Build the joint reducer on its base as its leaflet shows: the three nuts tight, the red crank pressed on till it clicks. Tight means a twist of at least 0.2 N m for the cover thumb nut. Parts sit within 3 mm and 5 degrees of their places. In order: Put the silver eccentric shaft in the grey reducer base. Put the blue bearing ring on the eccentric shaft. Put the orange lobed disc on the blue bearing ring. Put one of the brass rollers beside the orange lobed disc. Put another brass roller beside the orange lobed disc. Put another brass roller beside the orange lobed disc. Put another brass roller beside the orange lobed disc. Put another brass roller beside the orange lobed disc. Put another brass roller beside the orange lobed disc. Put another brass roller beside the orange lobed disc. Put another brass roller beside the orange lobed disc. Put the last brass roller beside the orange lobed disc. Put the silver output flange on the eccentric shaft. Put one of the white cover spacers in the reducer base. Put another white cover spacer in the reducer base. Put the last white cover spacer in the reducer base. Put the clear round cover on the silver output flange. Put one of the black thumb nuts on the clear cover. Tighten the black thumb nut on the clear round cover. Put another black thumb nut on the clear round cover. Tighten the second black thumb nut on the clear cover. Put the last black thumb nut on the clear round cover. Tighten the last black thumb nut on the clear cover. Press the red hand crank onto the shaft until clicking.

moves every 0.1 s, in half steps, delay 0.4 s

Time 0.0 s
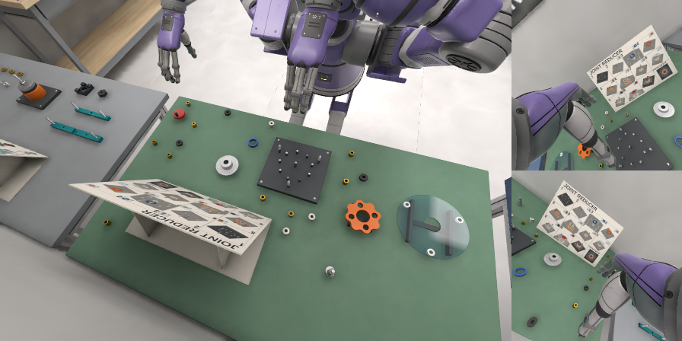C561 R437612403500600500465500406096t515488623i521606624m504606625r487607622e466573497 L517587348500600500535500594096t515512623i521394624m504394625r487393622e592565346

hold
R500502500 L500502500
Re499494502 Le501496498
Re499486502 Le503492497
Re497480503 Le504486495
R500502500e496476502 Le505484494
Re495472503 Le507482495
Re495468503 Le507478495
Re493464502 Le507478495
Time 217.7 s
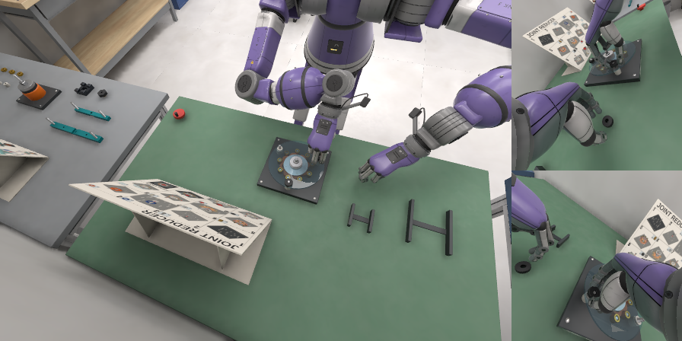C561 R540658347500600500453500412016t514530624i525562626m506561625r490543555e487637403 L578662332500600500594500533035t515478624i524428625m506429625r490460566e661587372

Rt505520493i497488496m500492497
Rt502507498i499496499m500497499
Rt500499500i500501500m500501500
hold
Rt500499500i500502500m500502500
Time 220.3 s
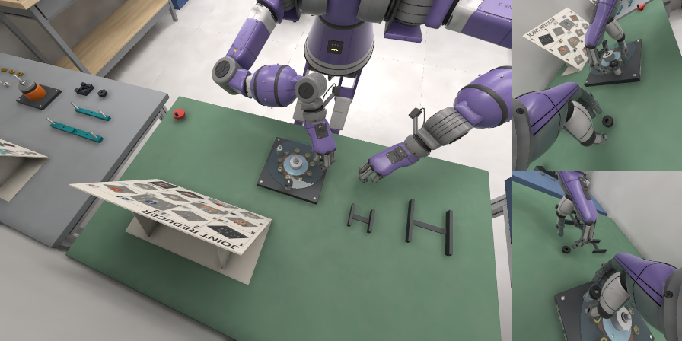C561 R540659347499600500538501408046t515516624i524577626m506577625r490540566e469628408 L578662332500600500594500533035t515478624i524428625m506429625r490460566e661588372

R532500493
R534500485t502507500
R530500468t503511500
R495500454t500515499
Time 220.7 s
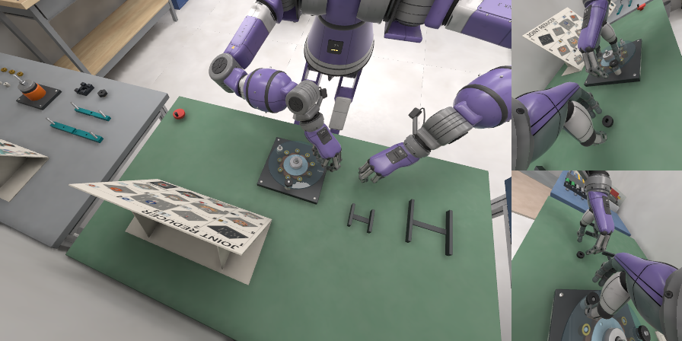C561 R542659344500600500564500423047t515515625i524577626m506577625r490540566e468624407 L578662332500600500594500533035t515478624i524428625m506429625r490460566e661588372

R458500453t496515499
R448500490t491508499e471488515
R467502532t493499500
R495500543t498495501
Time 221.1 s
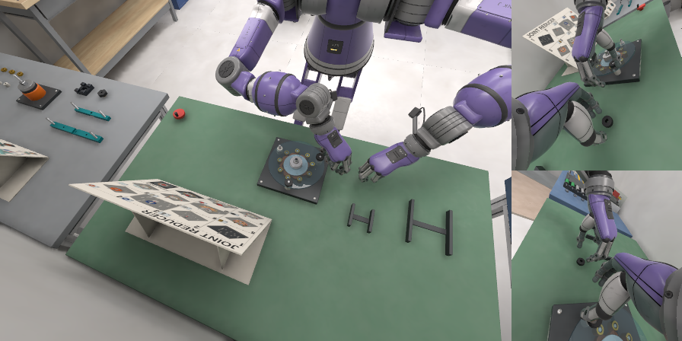C561 R549659340501600501564500423052t521511625i524577626m506577625r490540566e473624403 L578662332500600500594500533035t515478624i524428625m506429625r490460566e661588372

R514502533t501492501
R527502521t506490502
R535500512t511494501
R539500492t513500501
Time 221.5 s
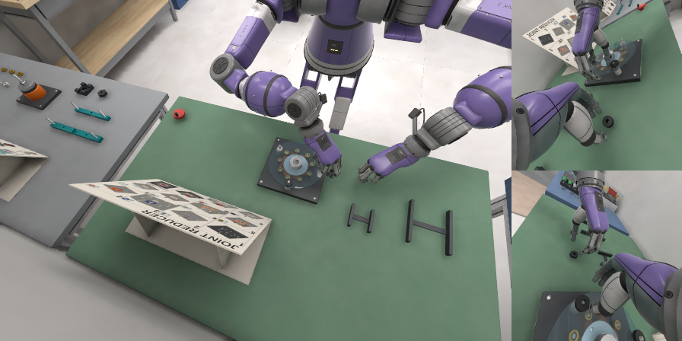C561 R541659340500600500563500423037t511525623i524577626m506577625r490540566e469623405 L577662332500600500594500533035t515478624i524428625m506429625r490460566e661587372

R535500469t513507500
R498498453t507513500
R460498455t500515500
R451500489t493511500
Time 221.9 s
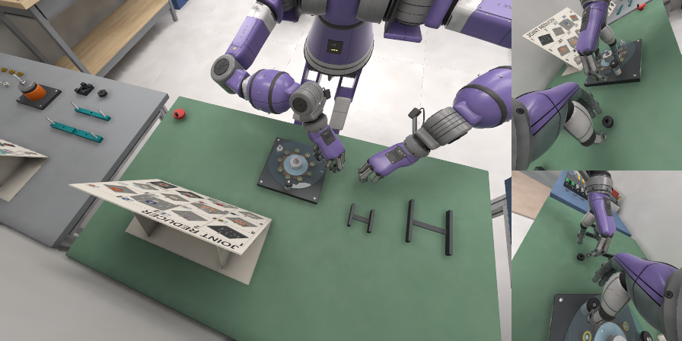C561 R545659344500600500564500423057t511506624i524577626m506577625r490540566e470624405 L577662332500600500594500533035t515478624i524428625m506429625r490460566e661587372

R464502527t489501500
R489504543t491494501
R507506538t494485502
R523506528t499478504
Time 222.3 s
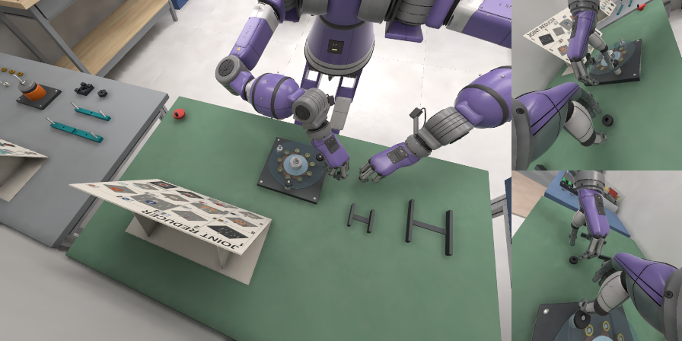C561 R545658336501600500563500423039t527523624i524577626m506577625r490540566e473623402 L578662332500600500594500533035t515478624i524428625m506429625r490460566e661587372

R531506519t504472504
R536506502t508469504
R532508485t512469504
R498508472t516472503e512490486
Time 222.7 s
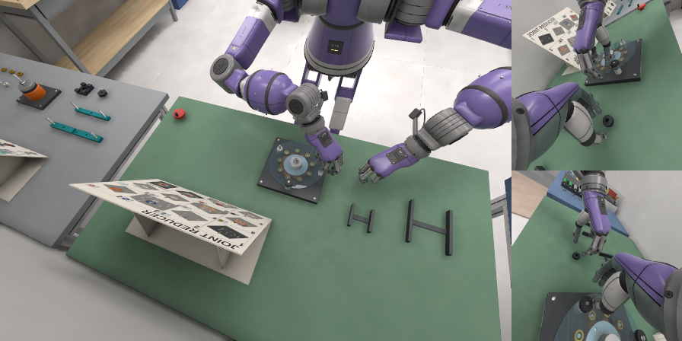C561 R542658341501600499563499423026t510537620i524577626m506577625r490540566e469624406 L578662331500600501594500533035t515478624i524428625m506429625r490460566e661587372

R462506470t521477502
R455506500t521481500
R471504536500502500500t515486499
R496502544t511495500
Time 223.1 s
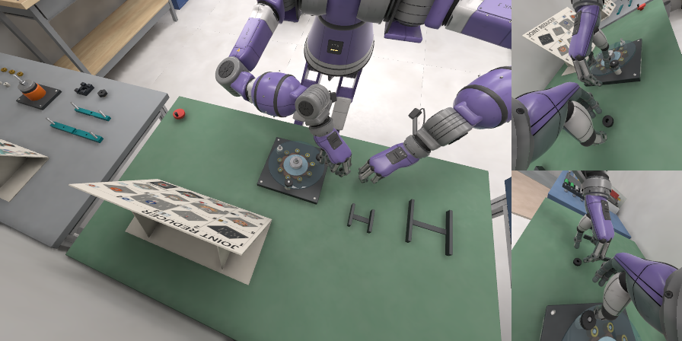C561 R548658339500600500564500424045t502518622i524577626m506577625r490540566e473624402 L578662332500600500594500533035t515478624i524428625m506429625r490460566e661587372

R512500532t499508501
R522500517t491515501
R527500505t489515500
R532500488t493510500
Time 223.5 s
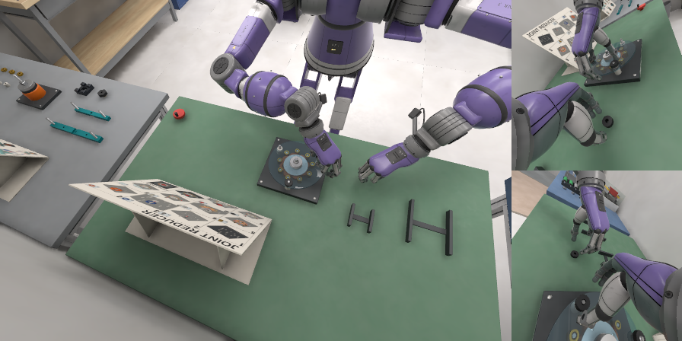C561 R541659340500600500564500423064t525499624i524577626m506577625r490540566e469623405 L577662332500600500594500533035t515478624i524428625m506429625r490460566e661587372

R529500470t496509500
R495500454t496511500
R458500451t494512499
R454500465t489508499
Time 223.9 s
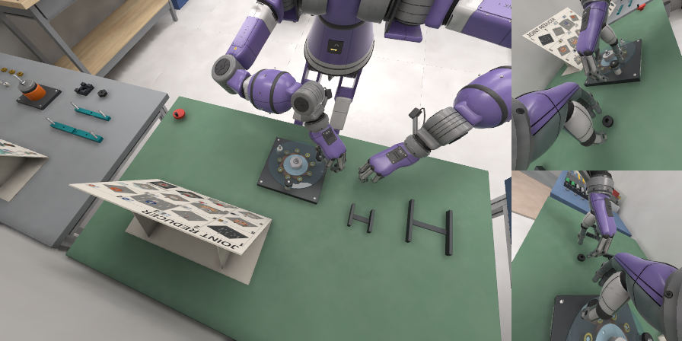C561 R546659344500600500564500423055t518508625i524577626m506577625r490540566e470624405 L578662332500600500594500533035t515478624i524428625m506429625r490460566e661587372

R476502488t491499499
Rt499496500
Rt502495501
Rt503496501
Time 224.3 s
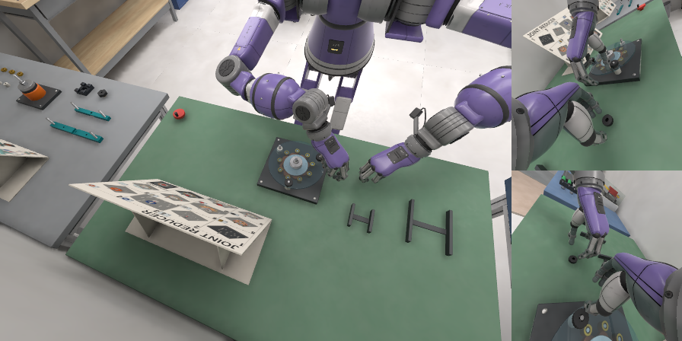C561 R546658336500600500563500423041t520522624i524577626m506577625r490540566e473623402 L578662332500600500594500533035t515478624i524428625m506429625r490460566e661587372

hold
hold
hold
R500502500
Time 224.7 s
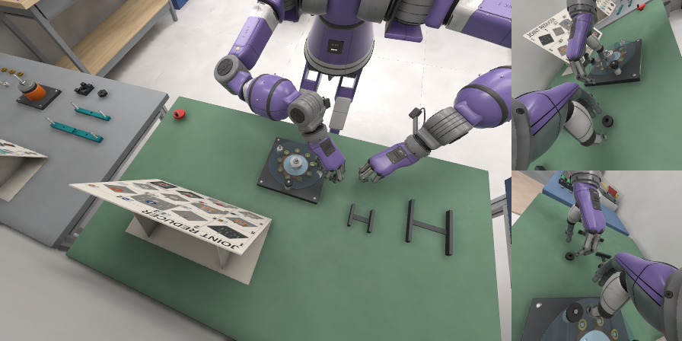C561 R543659335500600500564500423045t514517624i524577626m506577625r490540566e473623402 L578662332500600500594500533035t515478624i524428625m506429625r490460566e661587372

hold
hold
hold
R493500523
R488500545
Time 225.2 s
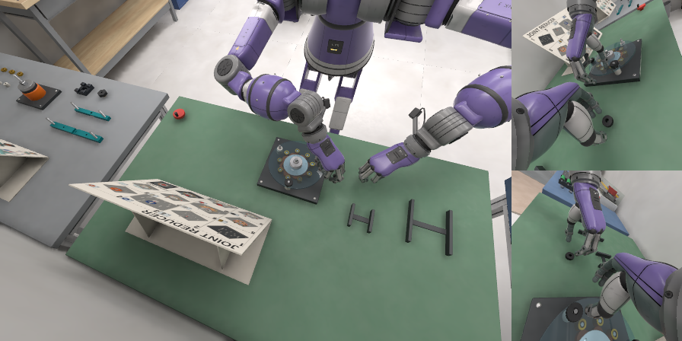C561 R543659335500600500564500423046t515517625i524577626m506577625r490540566e473623403 L578662332500600500594500533035t515478624i524428625m506429625r490460566e661587372

R496500544
R512500532t502498500
R527500521t505498500e504500495
R535500509
R539498489t508504500
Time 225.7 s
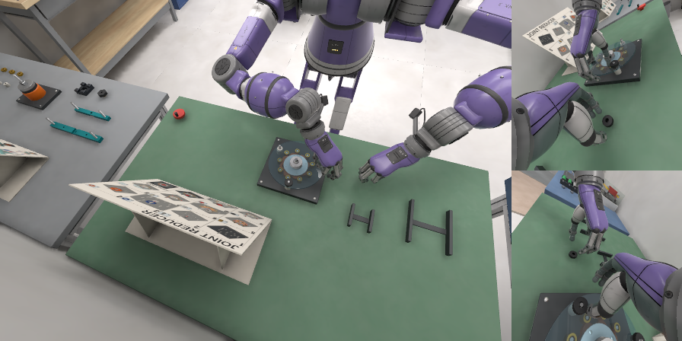C561 R542659338500600500564500423045t514518625i524577626m506577625r490540566e470624405 L578662332500600500594500533035t515478624i524428625m506429625r490460566e661587372

R533498468t507509500
R498498453t503513500
R460498455t498515500
R451500487t494510500
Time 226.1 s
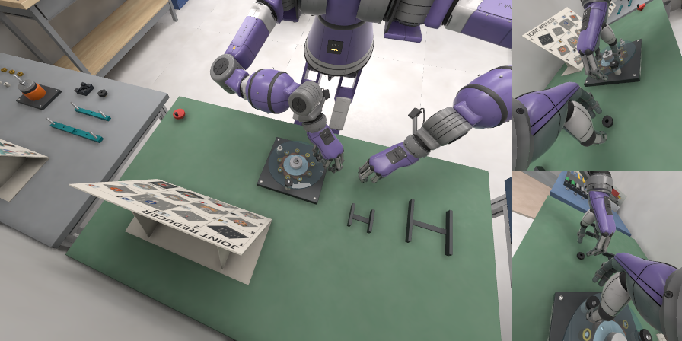C561 R545659344500600500564500423054t511508624i524577626m506577625r490540566e469624405 L577662332500600500594500533035t515478624i524428625m506429625r490460566e661588372

R464502527t489500500
R493502542t493495500
R512502535t496488501
R526502525t502485502
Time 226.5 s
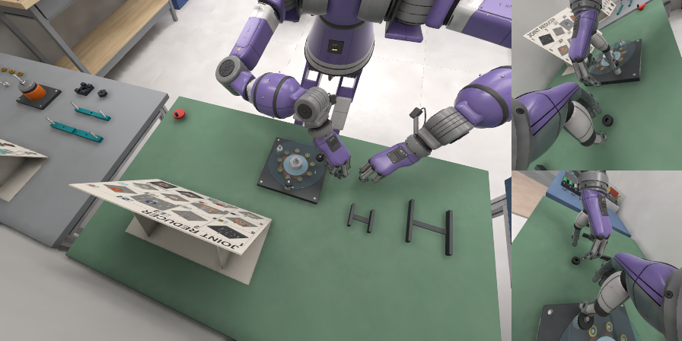C561 R546659337500600500564500423040t526522624i524577626m506577625r490540566e473623402 L578662332500600500594500533035t515478624i524428625m506429625r490460566e661587372

R535502514t508487502
R542502494t513493502
R536500470t515502501
R501498456t514511501
